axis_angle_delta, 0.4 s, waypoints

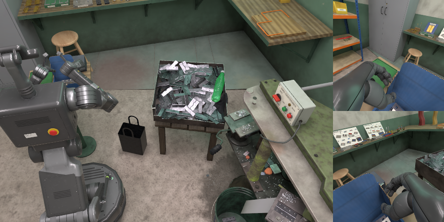R 563 -92 947, 57 42 -71, 59 -81 0, 22, tips 15 28 124, 24 65 125, 7 66 125, -10 40 66, -21 39 59. L 563 60 947, 58 -40 -71, -57 -82 0, 23, tips 15 -28 124, 24 -65 125, 6 -66 125, -10 -40 66, -22 -39 59. Base. Camera -900 -457 2017, 66 -11 -74, -19 -98 -2

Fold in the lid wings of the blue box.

right position: 0.0 -3.1 1.5; rotation: 0.01 0.01 1.00 4.5; gripper: 3.9; thumb: 0.0 -0.8 0.0; index: -0.1 1.0 0.0; middle: 0.0 0.8 0.0; ring: 0.0 0.0 0.0; little: 0.1 0.0 -0.1
left position: -0.2 3.1 1.5; rotation: 0.00 0.01 -1.00 4.5; gripper: 3.1; thumb: 0.0 0.4 0.0; index: 0.0 -0.5 0.0; middle: 0.0 -0.4 0.0; ring: 0.0 0.0 -0.1; little: 0.0 -0.1 0.0
base: 0.0 0.0 0.0
